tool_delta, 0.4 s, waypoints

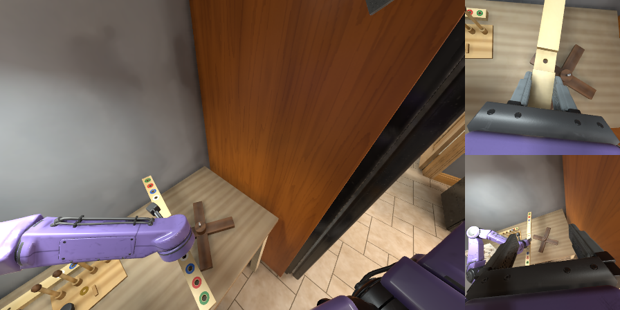R 171 -43 278, -61 61 50, 72 15 68, 94. L -202 532 244, -34 84 43, 79 1 62, 40. Base. Camera 1565, 0 63 78, 100 0 0

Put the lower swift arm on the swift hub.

R500500500 L466548599476500536460 B500500500
